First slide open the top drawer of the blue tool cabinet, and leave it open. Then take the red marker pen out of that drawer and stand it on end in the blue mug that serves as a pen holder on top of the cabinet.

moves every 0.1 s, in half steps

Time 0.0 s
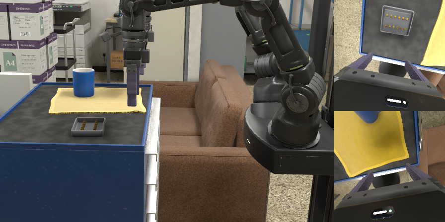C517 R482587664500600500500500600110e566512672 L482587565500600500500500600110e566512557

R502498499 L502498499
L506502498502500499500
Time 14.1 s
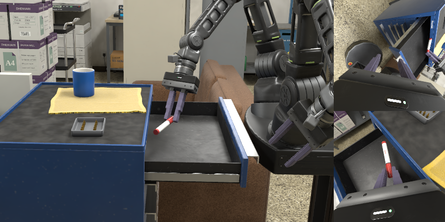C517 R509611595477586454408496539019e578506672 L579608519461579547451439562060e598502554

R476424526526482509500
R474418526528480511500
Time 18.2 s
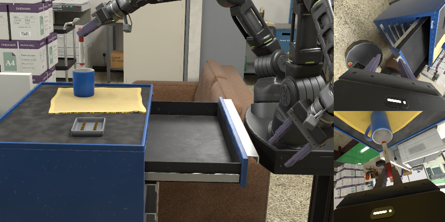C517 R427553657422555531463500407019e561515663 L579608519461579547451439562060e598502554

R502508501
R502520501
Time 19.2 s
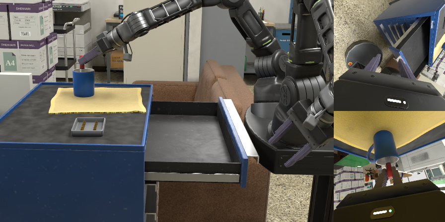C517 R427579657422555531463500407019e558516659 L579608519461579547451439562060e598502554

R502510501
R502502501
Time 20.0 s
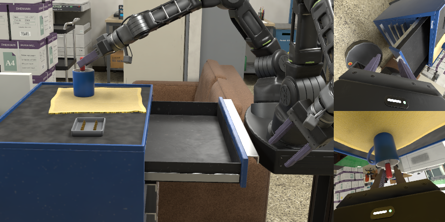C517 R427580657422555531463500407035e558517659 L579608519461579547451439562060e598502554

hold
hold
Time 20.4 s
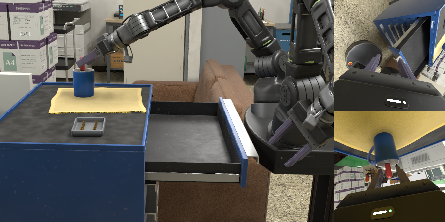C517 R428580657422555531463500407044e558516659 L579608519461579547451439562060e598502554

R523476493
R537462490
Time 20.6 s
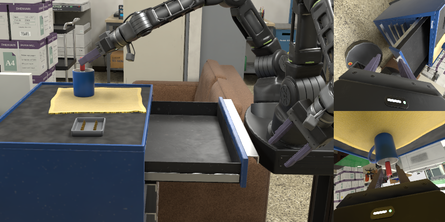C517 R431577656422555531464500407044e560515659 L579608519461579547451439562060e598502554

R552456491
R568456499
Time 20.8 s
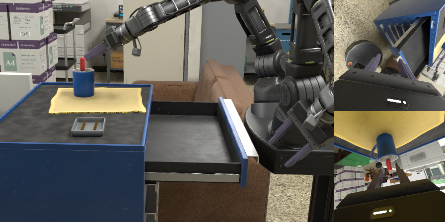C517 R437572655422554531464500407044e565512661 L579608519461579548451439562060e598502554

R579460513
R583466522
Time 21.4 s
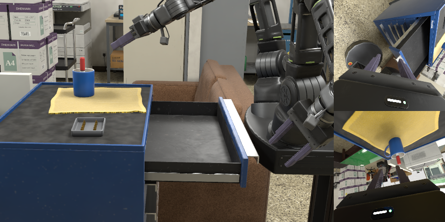C517 R459563660422554530464500407044e585505676 L579607519461579548451439562060e598502554

R521494507
hold
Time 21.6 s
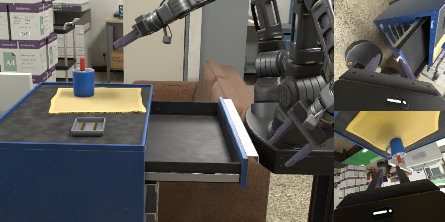C517 R461563660422554531464500407044e587504678 L579607519461579548451439562060e598502554

hold
hold
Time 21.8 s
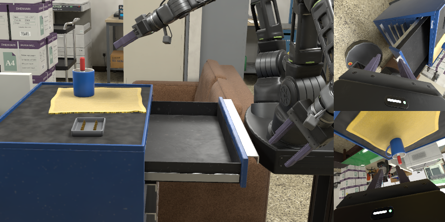C517 R461563660422555531464500407044e587504678 L579607519461579547451439562060e598502554

hold
hold
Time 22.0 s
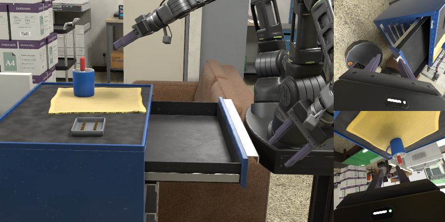C517 R461563660422555531463500407044e586504677 L579607519461579547451439562060e598502554

R501498502
hold
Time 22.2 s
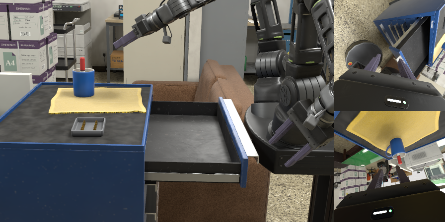C517 R461563660422555531463500407044e586504677 L579607519461579547451439562060e598502554

hold
hold
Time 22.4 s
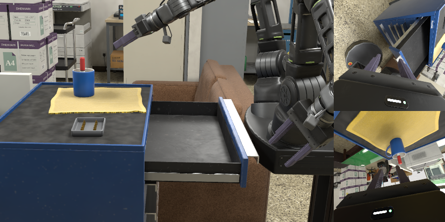C517 R461563660422555531463500407044e586504677 L579607519461579547451439562060e598502554

done
